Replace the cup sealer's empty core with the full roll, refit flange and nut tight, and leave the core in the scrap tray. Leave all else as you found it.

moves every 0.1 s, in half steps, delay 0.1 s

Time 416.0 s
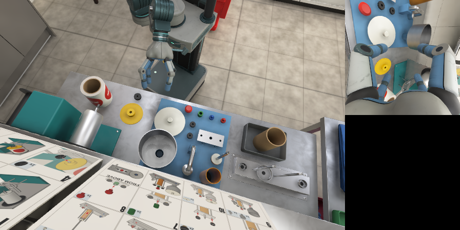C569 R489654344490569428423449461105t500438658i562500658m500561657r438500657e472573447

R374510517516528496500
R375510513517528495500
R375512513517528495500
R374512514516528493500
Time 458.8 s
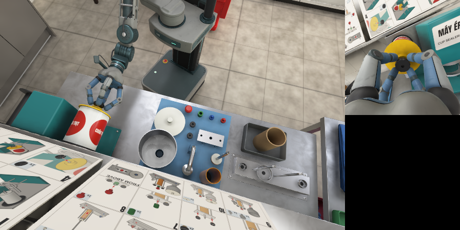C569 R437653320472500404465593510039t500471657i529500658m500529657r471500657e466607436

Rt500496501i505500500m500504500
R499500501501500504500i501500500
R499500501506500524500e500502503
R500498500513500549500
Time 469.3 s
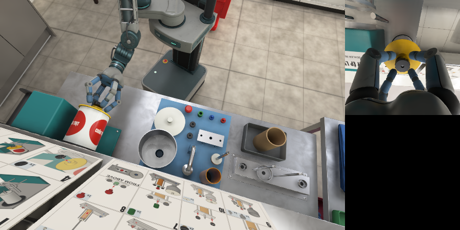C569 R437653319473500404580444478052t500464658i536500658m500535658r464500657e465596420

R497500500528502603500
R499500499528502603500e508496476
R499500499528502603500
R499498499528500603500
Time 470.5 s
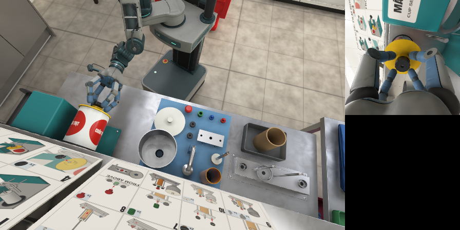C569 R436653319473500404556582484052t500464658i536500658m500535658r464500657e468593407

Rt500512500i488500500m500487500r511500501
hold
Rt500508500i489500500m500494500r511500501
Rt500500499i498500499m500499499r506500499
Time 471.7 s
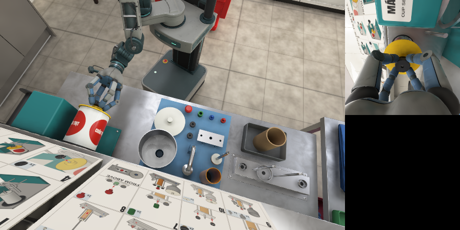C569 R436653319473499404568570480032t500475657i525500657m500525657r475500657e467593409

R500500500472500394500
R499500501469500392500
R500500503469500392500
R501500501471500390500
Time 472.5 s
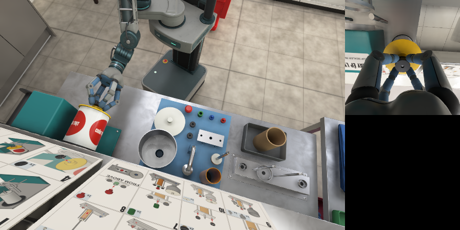C569 R436653319473500404572434480032t500475656i525500657m500525657r475500657e464595420

R501500501471500390500
R501500501470500389500
R501500501470500389500
R501500501469498392500
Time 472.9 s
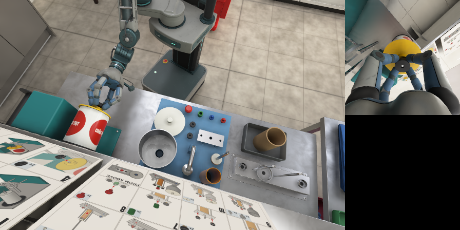C569 R436653319472500404491400503032t500475656i525500657m500525657r475500657e464598425

R500500503469498392500
R501498501471500390500
R501498501473500402500
R500500503477500420500e502512517
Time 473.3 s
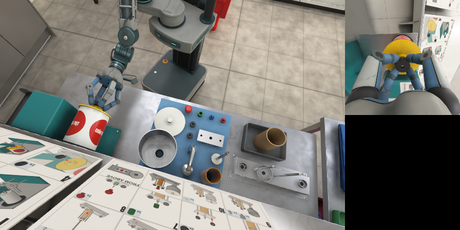C569 R436653319472500404424439522032t500475656i525500657m500525657r475500657e464601429

R500500503482498437500
R500500503486498453500
R501500501490500463500
R501498501491500464500
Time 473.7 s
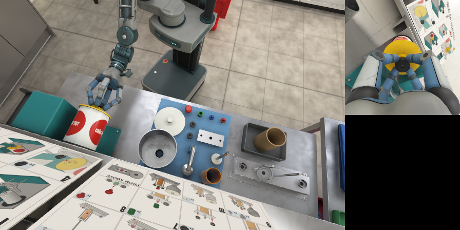C569 R436653319473499404406479527032t500475656i525500657m500525657r475500657e464603431

R501498501491500470500
R500500503494500479500
R500500500501500501500t500531482m501453465
hold
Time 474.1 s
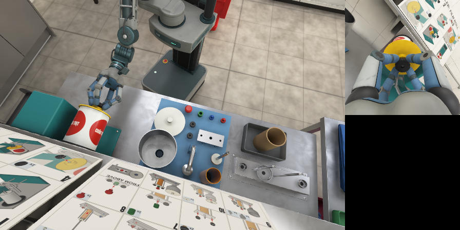C569 R436653319472500404404495528031t500475656i525500657m500526657r475500657e465604432

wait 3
Rt500525487i462500475m501460474r538500475
Rt500510496i484500493m500483493r516500493
Rt500499500i501500500m500501500r499500500
Rt500497500i503500500m500503500r497500500
Rt500496500i505500500m500505500r496500500
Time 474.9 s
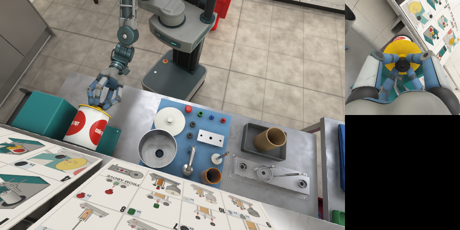C569 R436653319472500404404492528034t500474657i527500657m500527658r474500657e465603432

Rt500484500i515500499m500516499r484500499
Rt500472500i527500500m500527499r473500500
Rt500465500i534500500m500534499r465500500
Rt500473500i529500500m500528500r471500500
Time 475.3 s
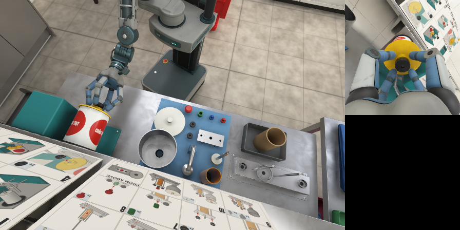C569 R436653319472500404404492527065t500458657i541500657m500541658r459500657e465603432

hold
hold
hold
R500500503
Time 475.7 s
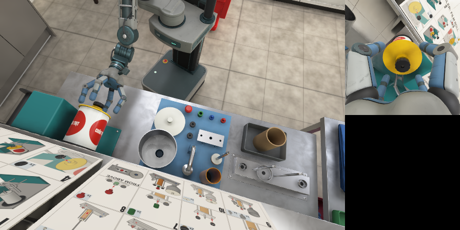C569 R436653319472500404404492527118t500431657i568500657m500568658r432500658e465603432

R505498520
R511496541501500501500
R515480557517500503500
R516464564534498507500
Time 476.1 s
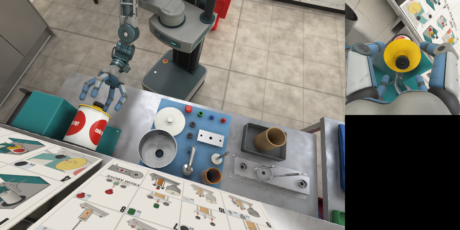C569 R437653323472501404404492527119t500431657i569500657m500569658r431500657e466601435

R518450563548496510500
R517448556555494509500
R515446551556492507500
R513448549554490507500
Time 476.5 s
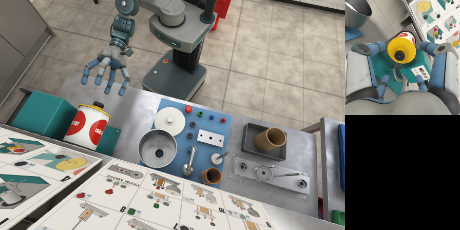C569 R441645336473527408405479521119t500431657i570500657m500569658r430500657e468584453

R511454541547490506500
R509466530535490503500
R505480514521494502500
hold
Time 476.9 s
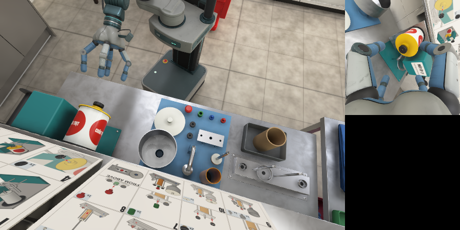C569 R443637345478554419405470506119t500431657i570500657m500569658r430500657e468577465

hold
R500500500
hold
hold
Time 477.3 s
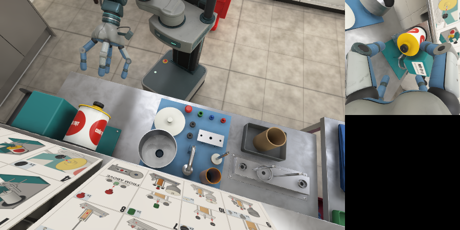C569 R444636345478557421405469504119t500431657i570500657m500569658r430500657e467576465

hold
hold
hold
hold
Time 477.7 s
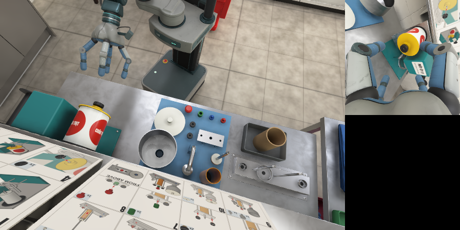C569 R444636345478557421405470504119t500431657i570500657m500569658r430500657e467576465

hold
hold
hold
hold
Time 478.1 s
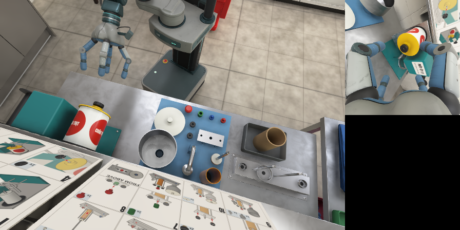C569 R444636345478557421405470504119t500431657i570500657m500569658r430500657e467576465

done
